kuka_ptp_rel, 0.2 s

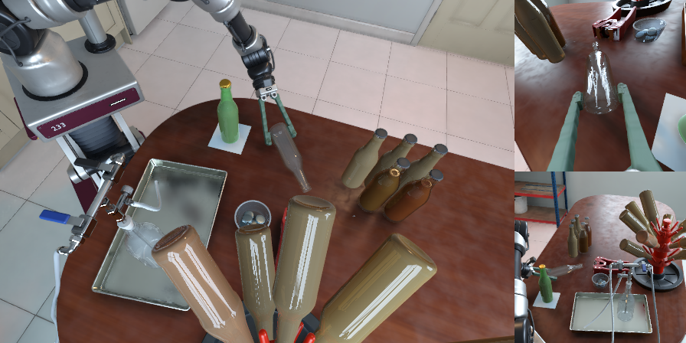R joints -56 68 16 88 -94 66 -31, 464 476 31, 80 -17 -58, -20 -98 1, 68. Torso joints 184. Camera 856 88 732, -40 31 -86, 57 82 3

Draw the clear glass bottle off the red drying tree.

PTP_REL {A1 -0.16, A2 0.55, A3 -0.14, A4 -0.31, A5 -0.13, A6 -0.08, A7 0.30}
GRIP(58.2)
